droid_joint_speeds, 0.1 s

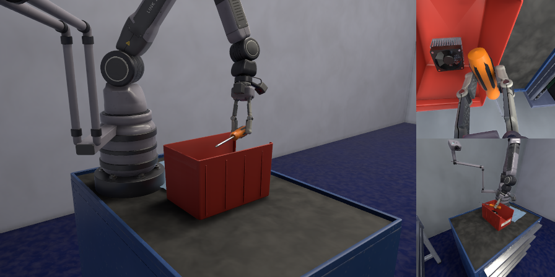R joints 6 29 130 135 -28 -28, 319 -102 199, -4 -33 -94, 90 -42 11, 25. Camera 256 -968 404, -2 97 -26, 100 2 -1

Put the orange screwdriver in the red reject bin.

[-0.13, 0.09, -0.18, 0.61, -0.22, 0.14, 1.00]
